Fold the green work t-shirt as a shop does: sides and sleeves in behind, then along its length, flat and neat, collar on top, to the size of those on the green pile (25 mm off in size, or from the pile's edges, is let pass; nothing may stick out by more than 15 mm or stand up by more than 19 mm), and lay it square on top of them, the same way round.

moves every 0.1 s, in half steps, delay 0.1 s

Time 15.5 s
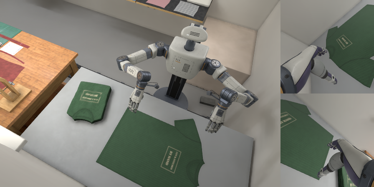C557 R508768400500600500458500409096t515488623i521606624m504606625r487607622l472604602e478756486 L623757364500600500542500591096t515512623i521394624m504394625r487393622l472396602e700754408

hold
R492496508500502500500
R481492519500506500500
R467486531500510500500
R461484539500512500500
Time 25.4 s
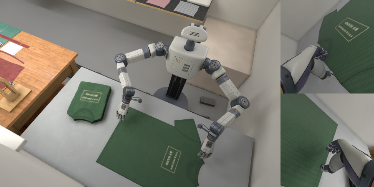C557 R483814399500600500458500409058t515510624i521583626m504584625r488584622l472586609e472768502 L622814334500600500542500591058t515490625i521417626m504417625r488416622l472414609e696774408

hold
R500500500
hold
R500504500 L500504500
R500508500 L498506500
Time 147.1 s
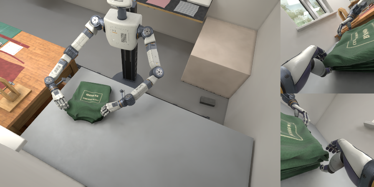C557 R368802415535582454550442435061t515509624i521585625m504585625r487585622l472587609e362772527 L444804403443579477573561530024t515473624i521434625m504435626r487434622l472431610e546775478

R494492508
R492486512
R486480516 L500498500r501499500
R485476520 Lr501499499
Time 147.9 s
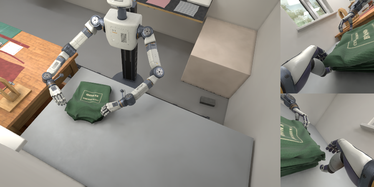C557 R364795422535582455550443435060t515509624i521584625m504585625r487585622l472587609e355771536 L445804403443579477573561530024t515473624i521434625m504433625r488432621l472431610e546775478

R487478518e481490519 Lr500501500
R490484516e486496514 Lm500501500r499501500
R494490508
hold
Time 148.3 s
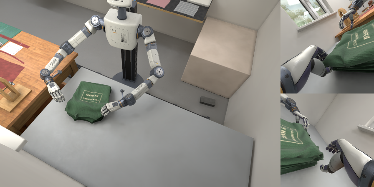C557 R361791425535582454550442435060t515509624i521584625m504585625r487585622l472587609e352770539 L445804403443579477573561530024t515473624i521434625m504434625r487433621l472431610e546775478

hold
L504500500t500495500i500505500m500505500r500505500l500506500
L506498502
L508498502i500505500m500505500l500506500
L506498502t500496500i500505500m500505500r500505500l501506500
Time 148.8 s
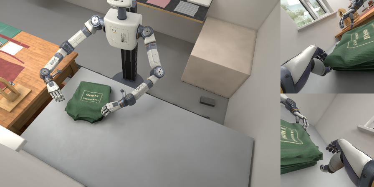C557 R361791425535582455550442435060t515509624i521584625m504585625r487585622l472587609e352770539 L445804403443579477573561530016t515469624i521438625m504438625r487437621l472437610e547775478

L504498500t500496500i500505500m500505500l501506500
Lt500496500i500506500m500505500r500505500l500506500
Lt500495500i500506500m500506500r501505500l500506500
Lt500495500i500507500m500506500r501505500l500506500
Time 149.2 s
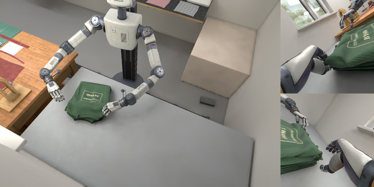C557 R361791425535582455550442435060t515509624i521584625m504585625r487585622l472587609e352770539 L446803403443579477573561530008t515466625i521442626m504443626r487442621l472444610e547775478

Lt500494499i500508499m500506499r500505500l500506499
Lt500492499i500509498m500507499r500505500l500505499
Lt500496499i500508498m500507499r500505500
Lt500494498i499506498m500503498r500506500
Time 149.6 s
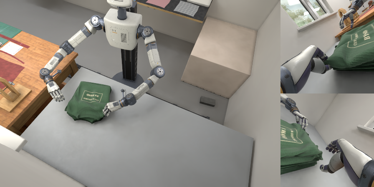C557 R361791425535582455550442435060t515509624i521584625m504585625r487585622l472587609e352770539 L446803403443579477573561530005t515467626i522447627m504447627r487448622l472451609e547775478

Lt501477492i498514495m500506496
Lt504462483i497521490m501510494
Lt506453475i497527487m501513493
Li497527486
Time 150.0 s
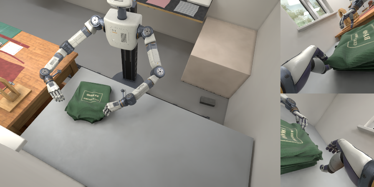C557 R361791425535582455550442435060t515509624i521584625m504585625r487585622l472587609e352770539 L446803403443579477573561530003t515465625i522447626m504448626r487452622l472451609e547775478

hold
hold
Lt506455475i496529486m504514493
hold
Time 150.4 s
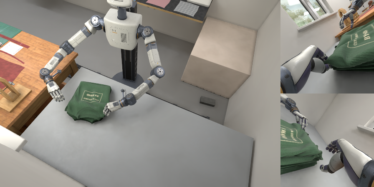C557 R361791425535582455550442435060t515509624i521584625m504585625r487585622l472587609e352770539 L446803403443579477573561530002t515464625i522446627m502448626r487453622l472451609e547775478

hold
Lt505454474
Lm502515492
L500494502
L498486504500498498500
L494476506502496496500
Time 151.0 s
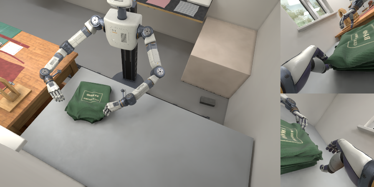C557 R361791425535582455550442435060t515509624i521584625m504585625r487585622l472587609e352770539 L446803403443579477573561530002t516465626i522448626m503448627r487453622l472451609e548774478

L492470506502496494500
L490466508502496494500
L492464508504496494500
L490460510504496494500e511434480
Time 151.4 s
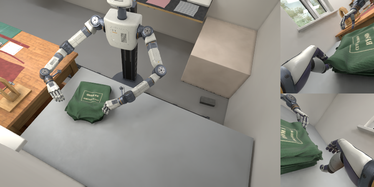C557 R361791425535582455550442435060t515509624i521584625m504585625r487585622l472587609e352770539 L445797404447581477574558533002t516465626i522448626m503448627r487453622l472451609e550765475

L490460510504496492500
L490458510504496492500
L490458510504496492500
L490458510504494492500
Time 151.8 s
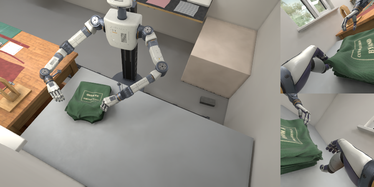C557 R361791425535582455550442435060t515509624i521584625m504585625r487585622l472587609e352770539 L443789407452585477576553537002t516465626i522448626m503448627r487453622l472451609e552750471

L490456510504494492500
L490458510504494492500
L490460510504496492500e492442494
L490464508504496492500e490452496
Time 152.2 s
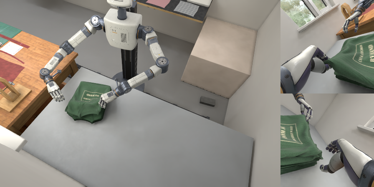C557 R361791425535582455550442435060t515509624i521584625m504585625r487585622l472587609e352770539 L441780409458588477578548541002t516465626i522448626m504448627r487453622l472451609e550737469

L490466508504496494500e488460496
L492470508504496494500
L494474506504496496500
L496482504502498496500
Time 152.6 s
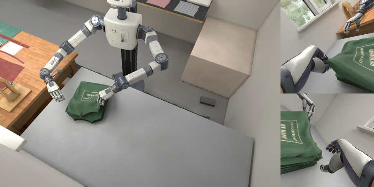C557 R361791425535582455550442435060t515509624i521584625m504585625r487585622l472587609e352769539 L439774410462590478578544544002t516465626i522448626m504448627r487453622l472451609e549730469

hold
hold
L500500500
hold
hold
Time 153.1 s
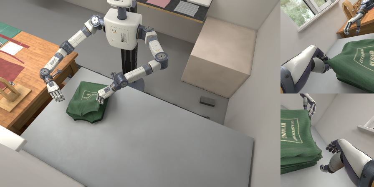C557 R361791425535582455550442435060t515509624i521584625m504585625r487585622l472587609e352769539 L439772411463591479579542545002t516465626i522448626m504448627r487453622l472451609e548729469

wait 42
R498496502 L498492504
R494494502 L494484508502498500500
R490490502 L492476510
R490490504498500498500 L490474512502498498500
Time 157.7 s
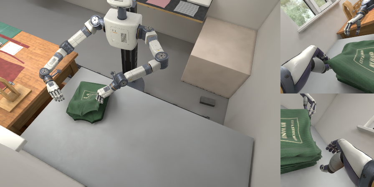C557 R360790426535582454550442435060t515509624i521584625m504585625r487585622l472587609e352769539 L438770412464591479578542546002t516465626i522448626m504448627r487453622l472451609e548728469

R490488504 L490470514502498498500
R490488504498500498500 L488468516502498496500
R488486504 L488466516t506453474
R488486504498500498500 L488464516502496498500e490470502
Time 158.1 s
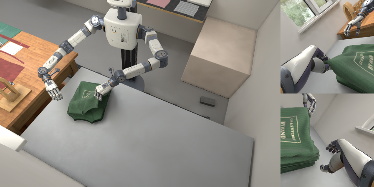C557 R358788427536581453549441436060t515509624i521584625m504585625r487585622l472587609e351768539 L436763415465592479578540547002t515465626i522448626m504448627r487453622l472451609e547724469

R486484504 L488464516502496498500
R486484504498498498500 L486464516502496496500
R486484504496498498500 L486462516
R488486504 L487462518502498498500
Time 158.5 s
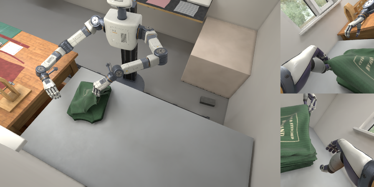C557 R355784427538579452549439438060t515509624i521584625m504585625r487585622l472587609e350767539 L434756418468592479578538550002t515465626i522448626m504448627r487453622l472451609e545718470

R488486504498500498500 L489462518502496498500
R486486504 L488466516504496496500
R488486504498500498500 L488466516
R488486504 L488468514502498498500
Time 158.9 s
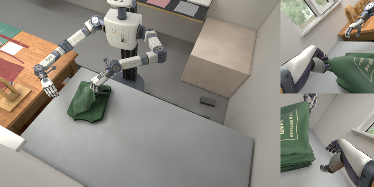C557 R353781428539578451548438438060t515509624i521584625m504585625r487585622l472587609e350766539 L431749422470593480578536552002t515465626i522448626m504448627r487453622l472451609e543714470

R490488504498500498500 L490468514502498498500e492474506
R490490502 L490472514502498498500
R492492502498500500500 L492476512502498498500
R494492502498500500500 L492482510
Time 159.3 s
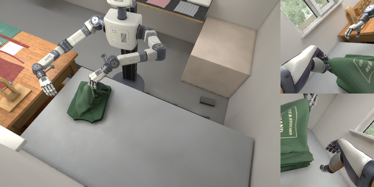C557 R351779429539577450548436439060t515509624i521584625m504585625r487585622l472587609e349765539 L429744424471594481577534553002t515465626i522448626m504448627r487453622l472451609e541709471

L496488504
hold
hold
hold
hold
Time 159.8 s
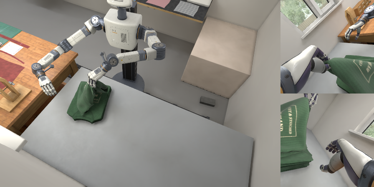C557 R350779429539577450547436439060t515509624i521584625m504585625r487585622l472587609e349765540 L429742425471594481577534554002t515465626i522448626m504448627r487453622l472451609e541709471

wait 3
R500498500 L500496500
R500490500e498490500 L500490500e500488502
R500480500e498478500 L500480502e500476502
R500468500e500466500 L500468502e500466500
R500460502e500460500 L500458502e500460500
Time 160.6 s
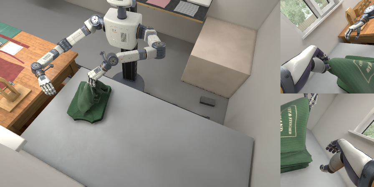C557 R350775429539577450547436439060t515509624i521584625m504585625r487585622l472587609e349762540 L429738425472594481577534554002t515465626i522448626m504448627r487453622l472451609e540705472

R500450500e500454500 L502450500e500454500
R500446500e498452500 L500446500e500454500
R500444500e498452500 L500444500e500452500
R500454502e500456500 L500452500e500454500
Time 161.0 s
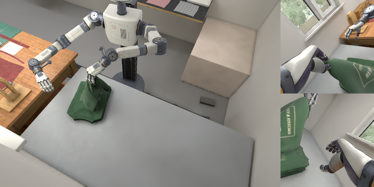C557 R350764429539577450547436439060t515509624i521584625m504585625r487585622l472587609e349752540 L429728425471594481577534554002t515465626i522448626m504448627r487453622l472451609e540695472

R500456500e500456500 L500454500e500454500
R500460500e500456500 L500460500e500458500
R500458500e500458500 L500458500e500458500
R500454500e500456500 L500456500e500456500
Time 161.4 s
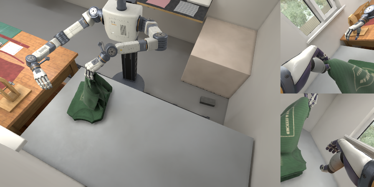C557 R350755429539577450547436439060t515509624i521584625m504585625r487585622l472587609e349743540 L429719425472594481577534554002t515465626i522448626m504448627r487453622l472451609e540686472

R500456500e500456500 L500454500e500454500
R500456500e500456500 L500456502e500456500
R500458500e500458500 L500458500e500458500
R500456500e500458500 L500456500e500458500
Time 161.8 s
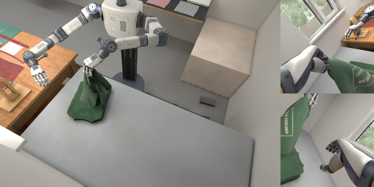C557 R350746429539577450547436440060t515509624i521584625m504585625r487585622l472587609e349734539 L429710425471594481577534554002t515465626i522448626m504448627r487453622l472451609e540677472

R500460500e500460500 L502460500e500458500
R500460500e500460500 L500458502e500458500
R500460500e500460500 L500458500e500460500
R500460500e500460500 L500458500e500460500
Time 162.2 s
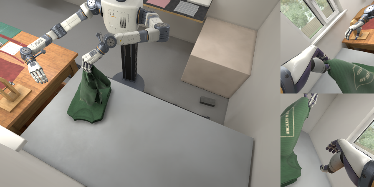C557 R350738429539577450547436439060t515509624i521584625m504585625r487585622l472587609e349726539 L429701425471594481577534554002t515465626i522448626m504448627r487453622l472451609e540669472

R500460500e500460500 L500460500e500460500
R500460500e500460502 L500460500e500460500
R500462502e500462502 L500462502e500462500
R500464502e500462502 L500462502e500462500
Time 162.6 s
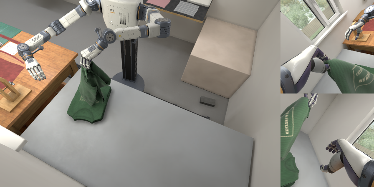C557 R350730429539577450547436439060t515509624i521584625m504585625r487585622l472587609e349717540 L429693425471594481577534554002t515465626i522448626m504448627r487453622l472451609e540661472

R500468500e502464500 L500466500e502462500
R500476500e502468500 L502476500e502468498
R500488500 L502488500
L500496500
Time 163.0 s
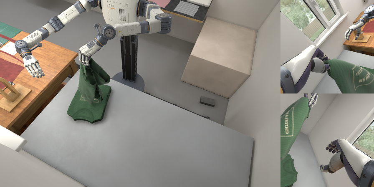C557 R350725429539577449547436440060t515509624i521584625m504585625r487585622l472587609e349711540 L429688425472594481577534554002t515465626i522448626m504448627r487453622l472451609e541655471

hold
hold
hold
hold
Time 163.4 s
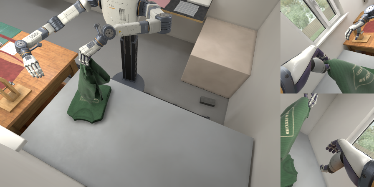C557 R350725429539577450547436439060t515509624i521584625m504585625r487585622l472587609e349711540 L429688425472594481577534554002t515465626i522448626m504448627r487453622l472451609e541655471

hold
hold
B500502500
B501507500
